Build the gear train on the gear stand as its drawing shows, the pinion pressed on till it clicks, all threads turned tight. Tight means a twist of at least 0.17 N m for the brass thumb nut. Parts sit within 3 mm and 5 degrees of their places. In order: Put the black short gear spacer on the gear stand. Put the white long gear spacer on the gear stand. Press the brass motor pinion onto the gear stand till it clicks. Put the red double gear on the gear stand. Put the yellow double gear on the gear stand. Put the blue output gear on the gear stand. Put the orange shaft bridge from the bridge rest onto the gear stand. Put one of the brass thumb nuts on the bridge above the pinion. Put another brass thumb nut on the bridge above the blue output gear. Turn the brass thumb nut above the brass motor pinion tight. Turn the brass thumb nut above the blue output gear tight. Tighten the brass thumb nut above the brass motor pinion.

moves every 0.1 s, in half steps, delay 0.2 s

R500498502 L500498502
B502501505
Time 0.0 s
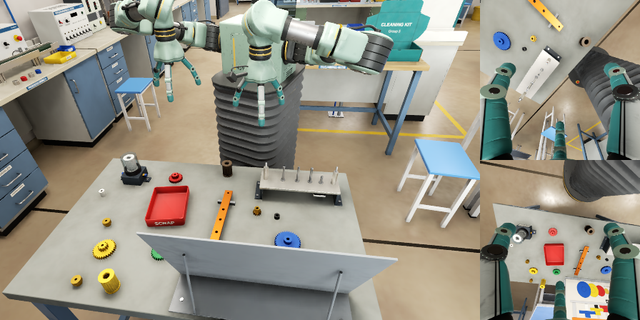C538 R444588465500600500587500451142t500418647i571541647m429541647e398545516 L512595436500600500413500549142t500582647i571459647m429459647e580553427

B507505517
B515510534
B521515550
R506500491 B526519561
B528522567
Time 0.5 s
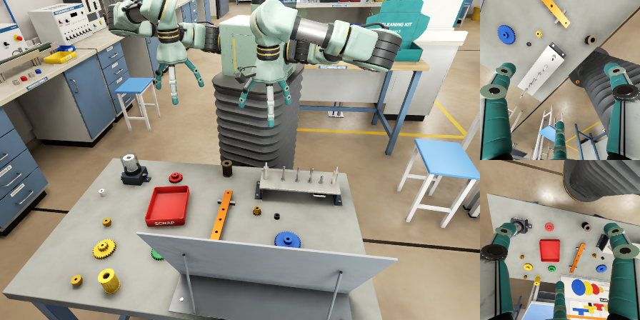C538 R450588456500600500590499457142t500418647i571541647m429541647e400545506 L520594432500600500409501542142t500582647i571459647m429459647e586553426

B529522569
B527520565
B523517556
B517513543
B511508527
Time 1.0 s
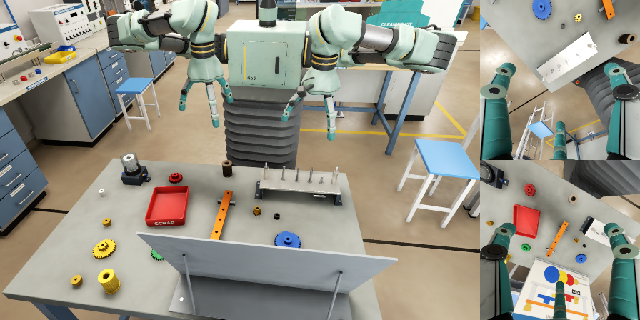C538 R479589423500600501598500480142t500418647i571541647m429541647e417545461 L553595416500600500402500520142t500582647i571459647m429459647e617553428

hold
hold
hold
hold
hold
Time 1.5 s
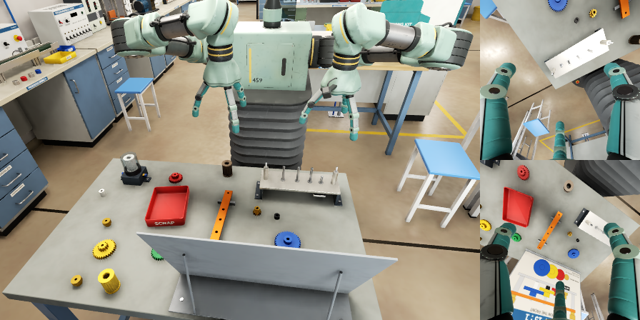C538 R487588417500600500599500487142t500418647i571541647m429541647e426545447 L561595415500600500401500513142t500582647i571459647m429459647e627553431

R482504499t500502500i499499500m501499500 L490516492500506500500t500498500i498501500m502501500
R456510504t500510500i492495500m508495500 L473534487500512500500t500490500i491505500m509505500
R425518510t500512500i490494500m510494500 L452556480500520500500t500488500i490506500m510506500
R406524511t500510500i491495500m509495500 L438570475500524500500t500490500i490506500m510506500
R392528512t500507499i491495499m509495499 L429584470500528500500t500493500i491505500m509505500
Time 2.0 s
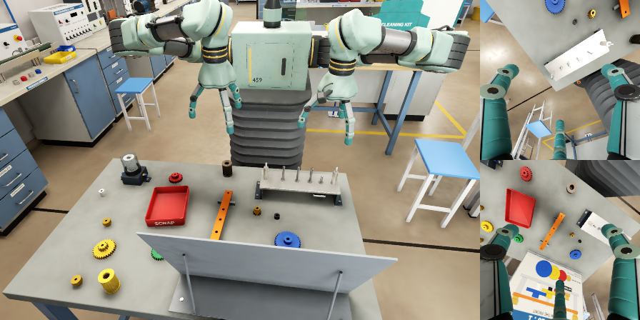C538 R483590417500600500599500487134t500425647i565537647m435537647e423546448 L559599413500600500402500518134t500575647i565463647m435463647e626554429

R386532511t500506500i491495500m509495500 L427592467498530500500t500494500i490506500m510506500
R386534511t500505500i491495500m510495500 L429596466498530500500t500495500i490506500m510506500
R386536509t500506500i490494500m510494500 L431598466498532502500t500494500i490506500m510506500
R386536511t500507500i490494500m510494500 L433600468498532502500t500493500i490506500m510506500
R386538511t500508500i490494500m510494500 L435602467498532502500t500492500i490506500m510506500
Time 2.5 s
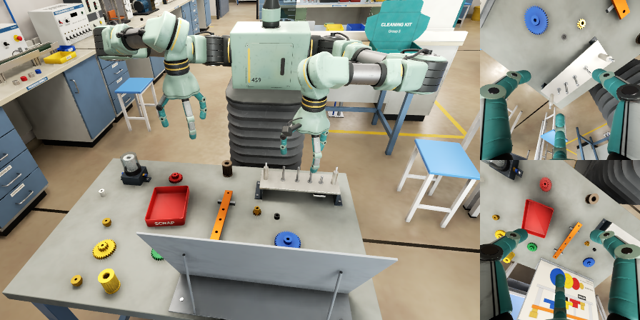C538 R458597418501600500599500487104t500437647i551529647m449529647e406551461 L543619405500600500408500539102t500563647i550471647m450471647e613565421

R388540510t500508500i490494500m510494500 L437602469498532500500t500492500i490506500m510506500e432568482
R388542508t500508500i490494500m510494500 L442602472500530500500t500491500i490506500m510506500
R388544508t500508500i489494500m510494500 L455596478500528500500t500491500i489506500m511506500
R390546510t500510500i489494500m511494500 L468584483498522502500t500490500i489506500m511506500
R392546512t500512500i489494500m510494500 L482560491498516502500t500488500i490505500m507504500
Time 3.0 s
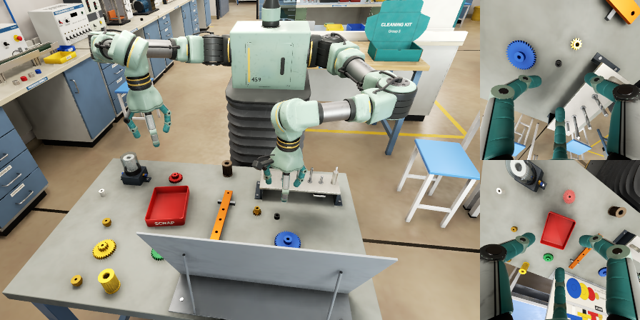C538 R432607420501600500599499487073t500449647i536520647m464520647e393558476 L528643397501600501421500561071t500550647i535480647m465480647e597579416

R394548511t500512500i495497500m505497500 L491540498498512502500t500488500i495503500m505503500
R396552509t500512500i496498500m504498500 L498520500t500487500i497502500m504502500
R396556509t500503499i498499499m503499499 Lt500496499i495503498m505503498
R398558509t500507498i488493496m512493496 Lt500489496i484509493m516509493
R400562508t500504500i499500500m501499500 Lt500496499i497502499m503502499
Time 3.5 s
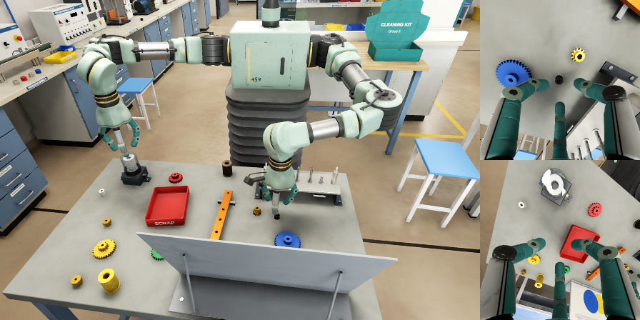C538 R407619421501600501599499487044t500467647i525514647m475514647e387564488 L524655395500600500428500569042t500532647i524486647m476486647e592587415

R404568509i502501501m498501501 Lt500490497i492505496m509505496
R408574509i504502501m496502501 Lt500501502i509495503m492495503
R416582509t500502500i502501500m498502500
R428588507i501501500m499501500
R446584506
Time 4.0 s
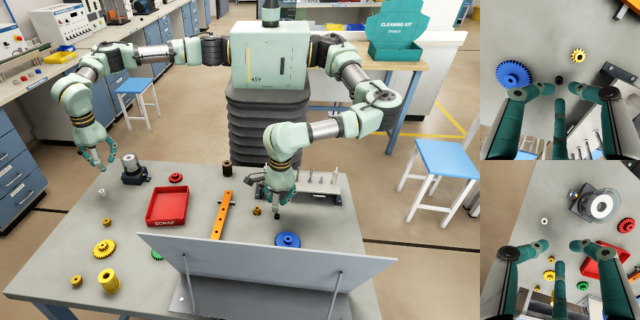C538 R384635423501600501599499487038t500471647i522513646m478513646e385571493 L524655395500600500428500569028t500525645i518490644m482490644e592587415

R466576504
R482556503
R494538503
R500516502
R502504502
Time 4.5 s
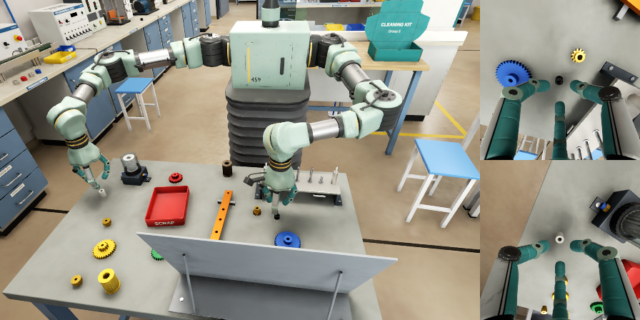C538 R373653423501600501599500487038t500473646i523514646m477514646e385578492 L524655395500600500428500569038t500527647i524487646m477486646e592587415

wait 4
R505494503 L505496503
L505494503
R505492503
hold
hold
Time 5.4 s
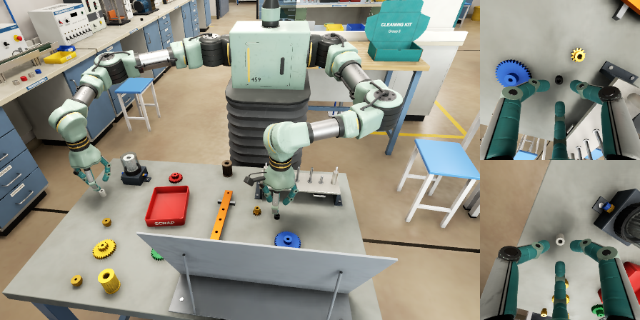C538 R373654423500600500599500487038t500473646i523514646m477514646e385579492 L525654395500600500428500569038t500527647i524487646m477486646e592587415

hold
L504510501t500499500
L506522501t500494498i493504498m507504498
L508536501500500498500t500498500i498501501m502501501
L506542501t500495498i494503498m506504498
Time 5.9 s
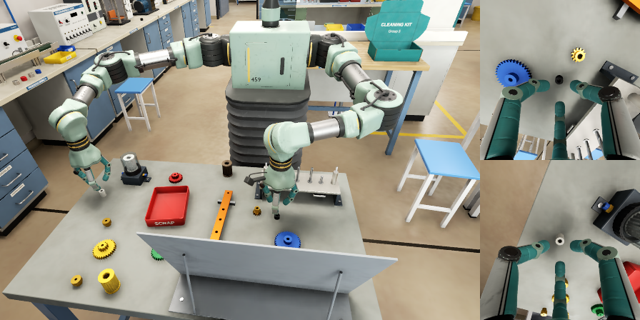C538 R374654423500600500599500487038t500473646i523514646m477514646e385579492 L525655395500600500428500569037t500526647i523487646m477486646e592587415

L504546501t500488496i486508494m514508494
L502542502t500501501i501499501m498499501
L502532502
L503522504
L502510502
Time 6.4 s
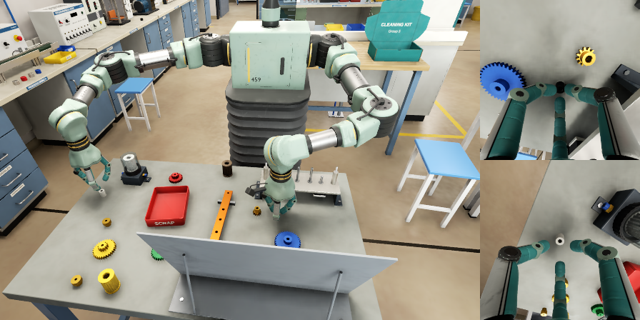C538 R374654423500600500599500487038t500473646i523514646m477514646e385579492 L526665395501600500428500569021t500520645i515491644m485491644e592592416

hold
hold
Lt500496500i497502500m504502500
Lt500495500i496503500
Lt500495500m505503500
Lt500495500i496503500m505503500
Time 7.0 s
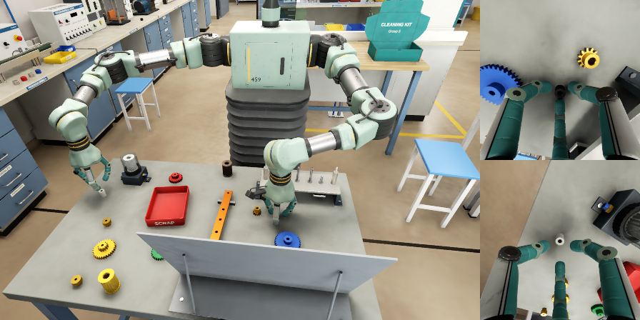C538 R374654423500600500599500487038t500473646i523514646m477514646e385579492 L526667395501600500428500569028t500522647i519489647m480489647e591594417

Lt500495500i496502500m505503500
Lt500495500i496502500m505503500
Lt500495500i495502500m505503500
Lt500499499i498501499m502501499
Lt500496497i494503496m506504496
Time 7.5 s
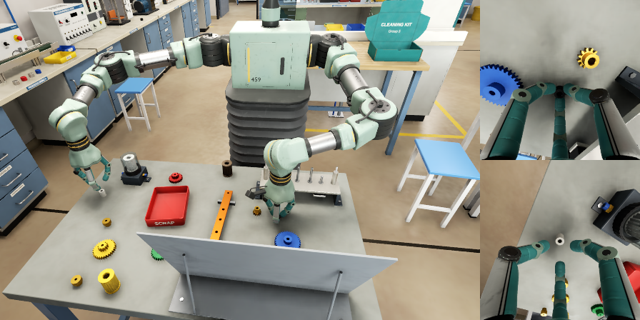C538 R374654423500600500599500487038t500473646i523514646m477514646e385579492 L526667395501600500428500569015t500515647i514492647m486492647e591594417

Lt500493496i490506494m510506494
Lt500491496i489506494m511506494
L503494504
L503488504
L502478502
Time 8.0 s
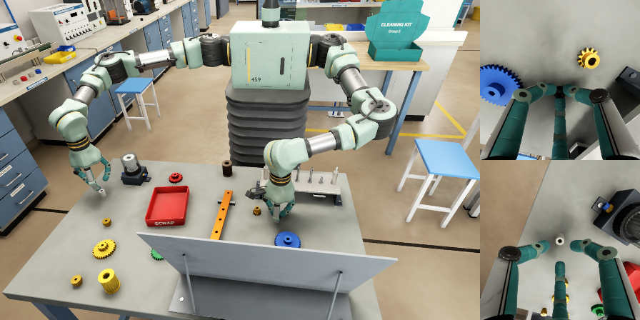C538 R374654423500600500599500487038t500473646i523514646m477514646e385579492 L526667395501600500428500569012t500514646i513493646m487493646e591594417

L502468502
L508452509500498500500
L513436518500496500500
L525420534500494500500e530462499
L535412548500494500500
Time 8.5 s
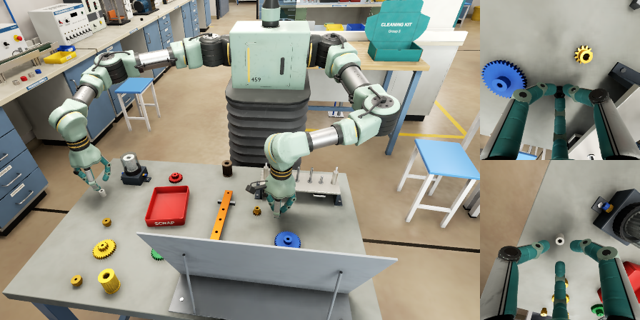C538 R374654423500600500599500487038t500473646i523514646m477514646e385579492 L526661396501600500427500569012t500514646i513492646m487493646e592591416

L544414561500494502500
L549418566502494500500
L554424571502494500500
L554432575502494500500
L552448572500494500500
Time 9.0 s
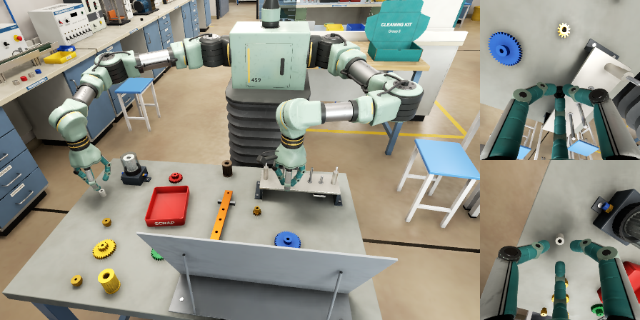C538 R374654423500600500599500487038t500473646i523514646m477514646e385580492 L534643408500600500424500565012t500514646i513492646m487493646e603581417

L546466563500494500500i491507495
L533488545
L522502529502496500500
L511506514
hold
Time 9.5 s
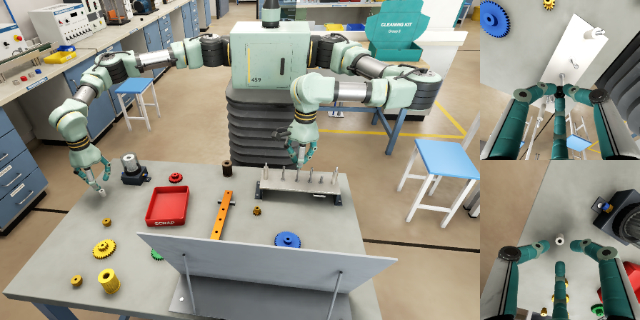C538 R374654424500600500599500487038t500473646i523514646m477514646e385580492 L544634421500600499422500562012t500514646i513493646m488493646e614576421

hold
hold
L500504502
L498508502
L498512502
L500510502
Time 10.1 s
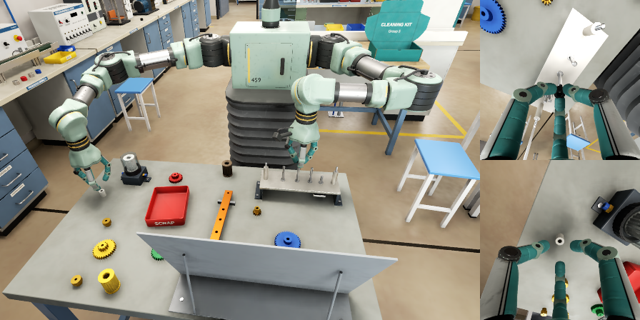C538 R374654423500600500599500487038t500473646i523514646m477514646e385580492 L545636423500600500421500561012t500514646i513493646m488493646e615577421

L502510502
L502510502
L503510504
L503512504
L502520502
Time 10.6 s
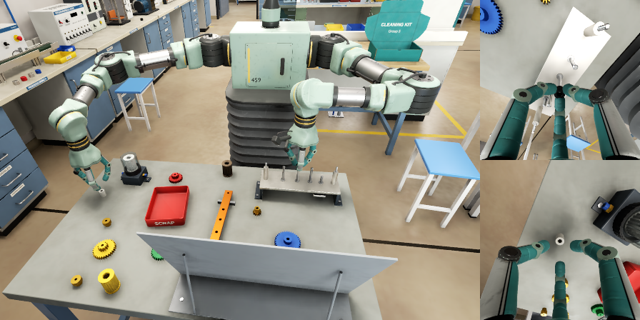C538 R374654423500600500599500487038t500473646i523514646m477514646e385580492 L544638422500600500421500561012t500514646i513493646m488493646e615579421

L502532502i490505495
L502538502
L502540502
L502540502
L502540502e494534503
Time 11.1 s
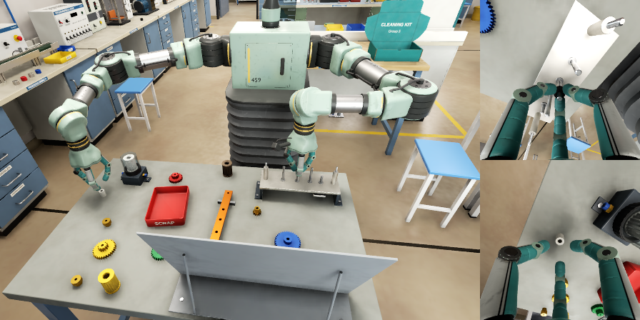C538 R374654423500600500599500487038t500473646i523514646m477514646e385580492 L544645423500600500421500561012t500514646i513493646m488493646e615582421

L502528502
L502518502
L502508502
L502506502
hold
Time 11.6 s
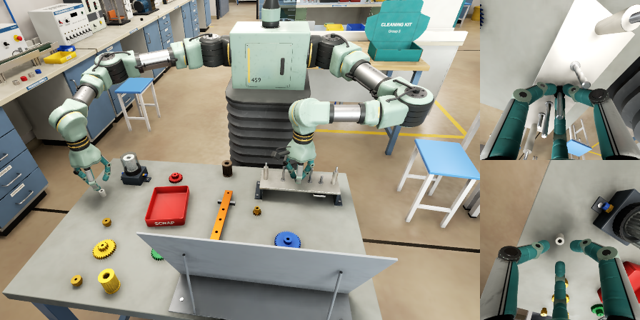C538 R374654423500600500599500487038t500473646i523514646m477514646e385580492 L544652423500600500421500561012t500514646i513493646m488493646e614588422

hold
R502506502t500503500i498499500m502499500 Lt500494497i493505496m508505496
R503518504t500505499i494496498m506496498 L502498502t500498499i497502499m503502499
R503530504t500502500i498499500m502499500 Lt500501500i501500500m499500500
R501538504t500506498i493496497m507496497e505512485 L502496502t500502500i502499500m498499500
R500538502t500499501i502501501m498501501 L501488504t500503500i503498500m497498500
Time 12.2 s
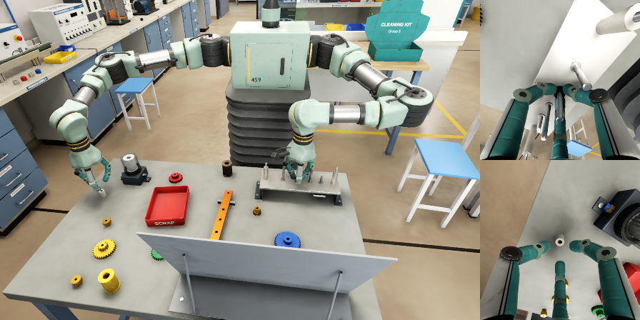C538 R374656423500600500599500487033t500475646i521512646m479512646e385580492 L544653423500600500421500561013t500514646i513493646m487493646e615588422

R502536502 L503474504t500504500i503498500m497498500
R504526501 L500454502t500510500i508495500m491495500
R502516502 L502438502t500509500
R501506504 L502430502
L502432502
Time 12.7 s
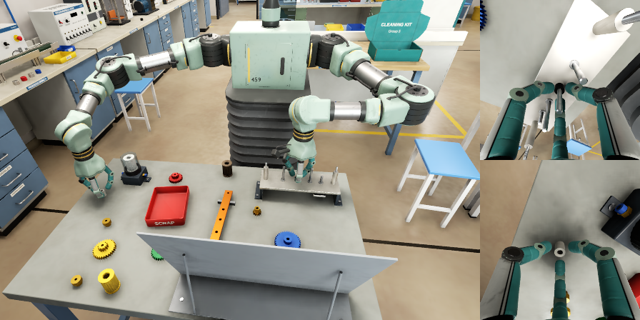C538 R374664424500600500599500487032t500476647i521512646m479512646e386583490 L544649423500600500421500561025t500521646i518490646m482490647e615586421

L502444502t500501500m499499500
L502460502
L502478502
hold
hold
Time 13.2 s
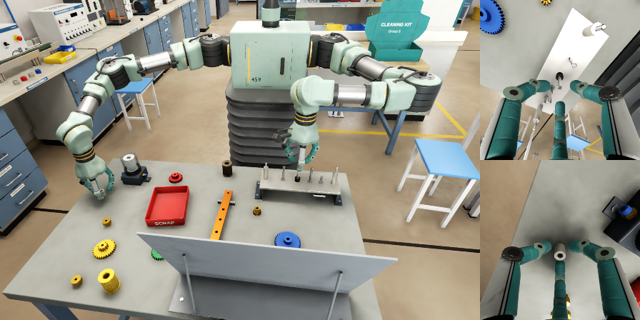C538 R373666424500600500599500487033t500476647i521512646m479512646e386584490 L544636423500600500421500561037t500527646i523487646m477487647e615577421

hold
Rt500506500i496498501m503498501
hold
Rt500506500i496497500m504497500
Rt500506500i495497500m505497500
Rt500505500i495497500m505497500
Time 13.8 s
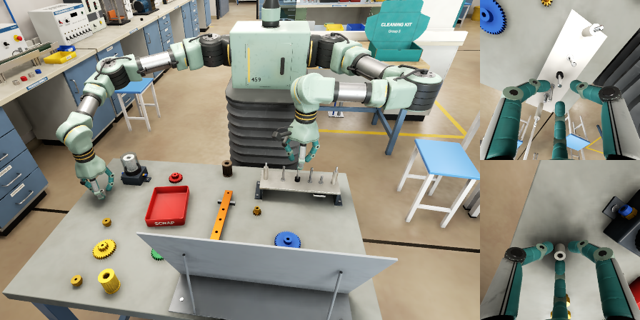C538 R373666424500600500599500487027t500480647i519511647m481511647e386584490 L544635423500600500421500561038t500527646i523487646m476486647e615576421

Rt500506500i495497500m505497500
Rt500506499i494497499m506497499
Rt500502499i496498498m504498498
R502498502t500505497i492495496m508496496
Rt500508495i488493493m511494493
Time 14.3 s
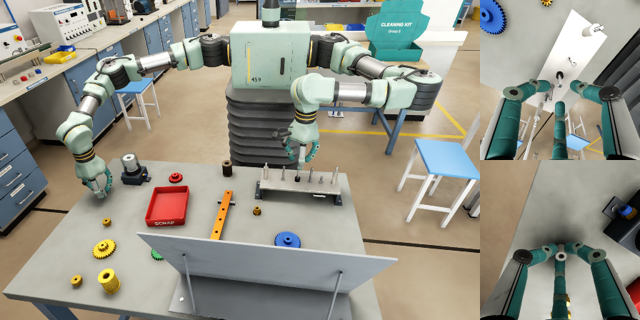C538 R373666424500600500599500487014t500487647i514508648m486508648e386584490 L544635423500600500421500561038t500527646i523487646m476486647e615576421

R502496502t500509495m512493493 L510492500
R504490501t500508496i487493493 L524480496
R504482501m511495494 L549472489
R504470501i488493493 L574472480
R507454503498498502500 L597480476
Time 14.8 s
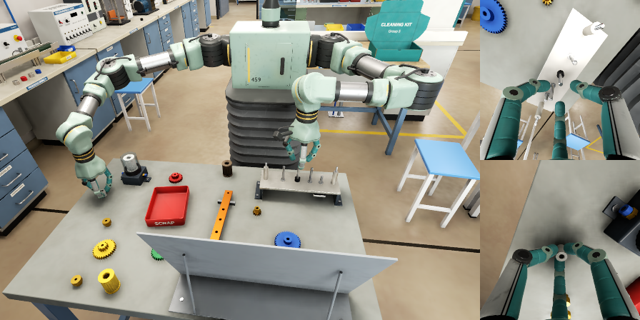C538 R373665424500600500599500487012t500488646i513507647m487507646e386584490 L546634422500600500421500561038t500527646i523487646m476486647e616575421

R511436502498496502500 L611488472
R527420501500492500500 L616492469
R547408502500492500500 L616496469
R569406502500490500500 L610498470
R586414503500490500500 L597500474
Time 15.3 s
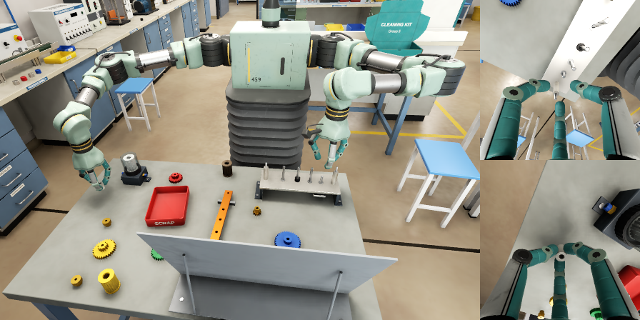C538 R375655424499600500599501489012t500488646i513507647m487507646e385579492 L566630416500600500421500561038t500527646i523487646m476486647e635571433

R600426502502490500500 L576500480
R608438501502490500500 L552500486
R614448500502488500500 L531500492
R616456499500488498500
R618464501500490498500e514480463
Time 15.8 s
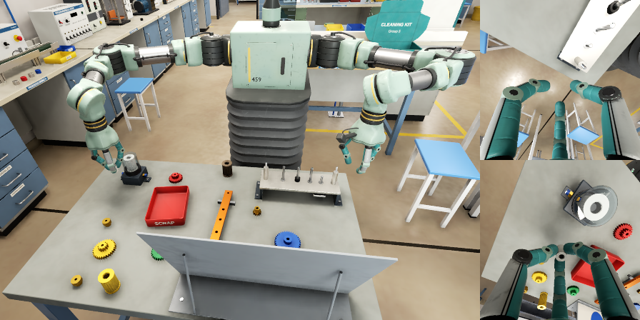C538 R395637424499600500600501496012t500488646i513507647m487507646e384573494 L586630411500600500421499561038t500527646i523487646m476486647e648571445

R618468503500490498500
R620474502502490500500
R622476502502490500500i487494493m512496494
R624480502500490500500
R624484502500490498500
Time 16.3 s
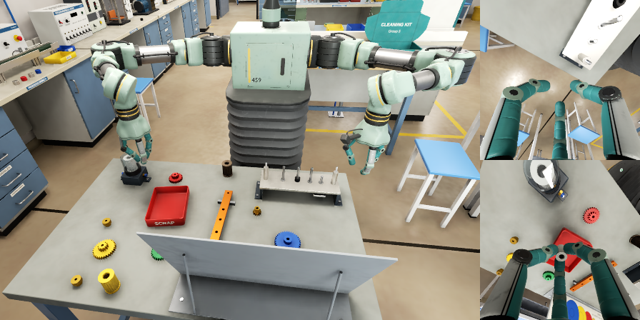C538 R421629424499600500600501505012t500488646i513507647m487507646e387569486 L588630410500600500421500561038t500527646i523487646m476486647e649571446

R622488502500490498500
R622490502500490498500
R622492502500488498500
R624494502500488500500
R624496502500490500500
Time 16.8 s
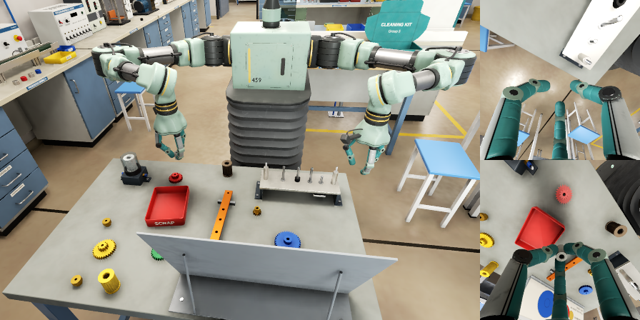C538 R449626424499600500599501513012t500488646i513507647m487508646e396567470 L588630410500600500421500561038t500527646i523487646m476486647e649571446

R622498502500490500500
R622500502500490498500e583500422
R622502502500490498500
R622504502500490498500
R620504502500490498500
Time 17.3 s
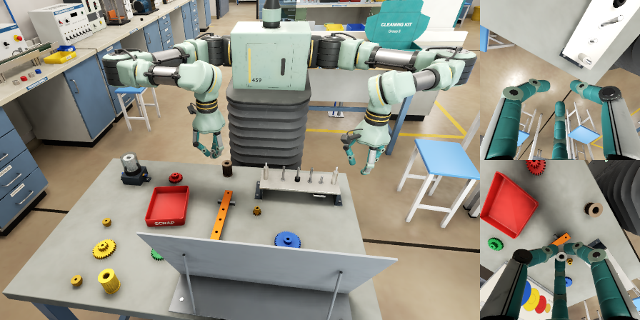C538 R478626424499600500598501521012t500488646i513507647m487508646e413567450 L588630410500600500421500561038t500527646i523487646m476486647e649571446

R620508502500488498500
R620510502500488500500
R620512502500490500500
R620514502500490500500
R610516502500490498500
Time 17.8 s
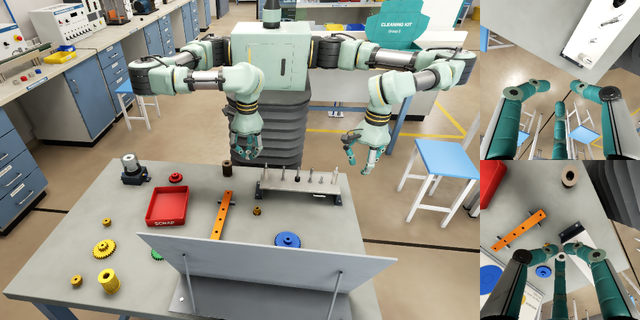C538 R506628424499600500596501530012t500488646i513507647m487508646e437569436 L588630410500600500421500561038t500527646i523487646m476486647e649571446

R596518501500490498500
R569518502
R545518502500496498500
R525514504
hold
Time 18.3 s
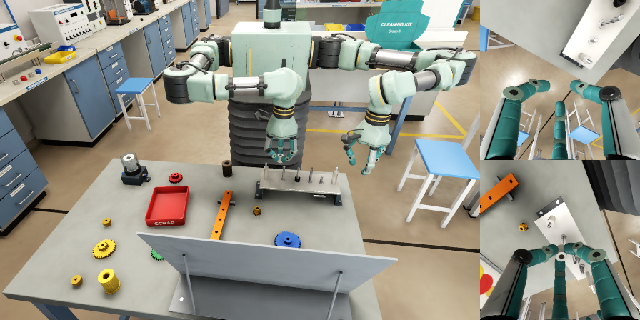C538 R530632424499600500593501536012t500488646i513507647m487508646e460571429 L589630410500600500421500561038t500527646i523487646m476486647e649571446

hold
hold
Rt500507497i486495493m511496495
hold
R496498503
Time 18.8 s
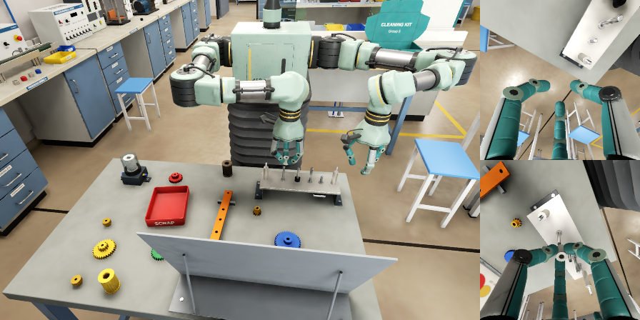C538 R533634424500600500593500537012t500488646i513507647m487508646e463573429 L588630410500600500421500561038t500527646i523487646m476486647e649571446

R494498503 L496498503
hold
hold
hold
R494500501
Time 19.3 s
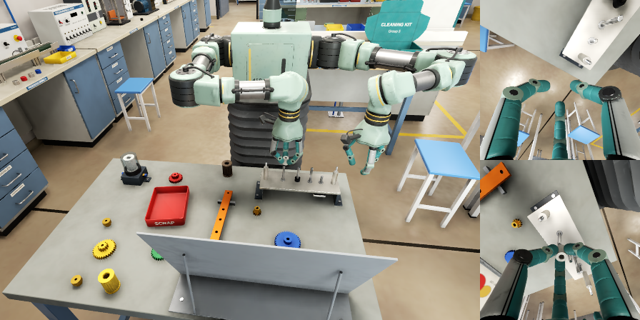C538 R533634424500600500593500537013t500488646i513508647m486508647e463573429 L588630410500600500421500561038t500527646i523487646m476486647e649571446

R492504501498500500500
R492506501
R494508501
R496508503
R498508502i487493493m512496495
R498508502
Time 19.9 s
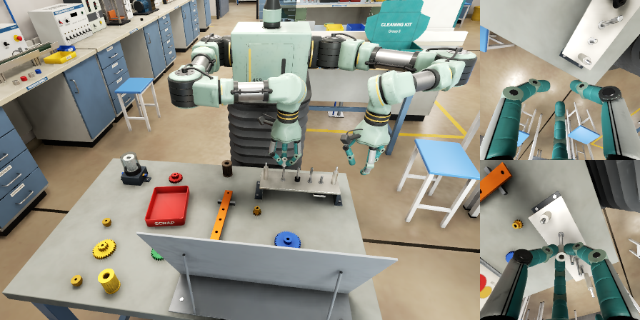C538 R532635424500600499593500537013t500488646i513508647m486508647e462574429 L588630410500600500421500561038t500527646i523487646m476486647e649571446

R498512502
R498522502
R498532502
R498538502
R498540502
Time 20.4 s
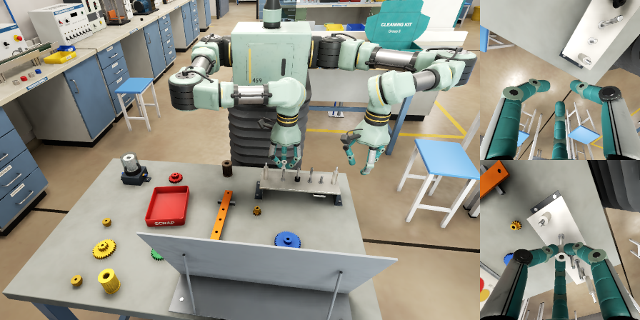C538 R532638424500600500593500537013t500488646i513508647m486508647e462576429 L588630410500600500421500561038t500527646i523487646m476486647e649571446

R496540503m513495494
R496538503
R496528501
R498518502
R498508502
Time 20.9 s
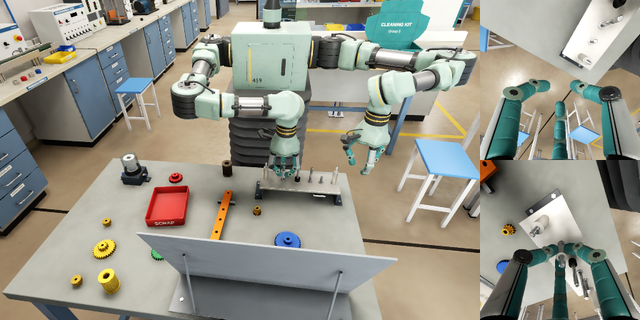C538 R532648424500600500593500537013t500488646i513508647m487508647e462583429 L588630410500600500421500561038t500527646i523487646m476486647e649571446

R498504502
hold
hold
hold
Rt500504498i489495495m509496496
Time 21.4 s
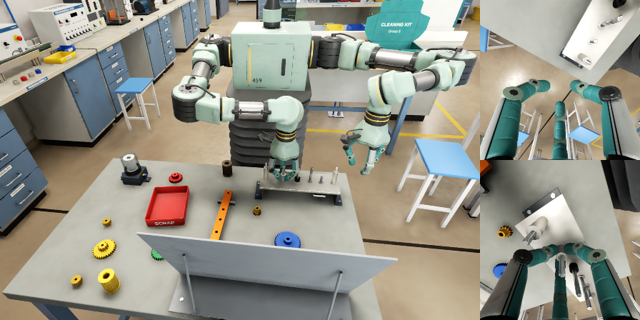C538 R532651424500600500593500537014t500488646i514508647m486509647e462585429 L588630410500600500421500561038t500527646i523487646m476486647e649571446

Rt500502499i496498498m503499498
Rt500499500i501500500m499500500
Rt500498500i502501500m498501500
Rt500497500i503502500m498502500
Rt500496500i503502500m497502500
Rt500488500i509505500m491505500
Rt500489500i507504499m493504499
Rt500492500
Ri502501500m498501500
hold
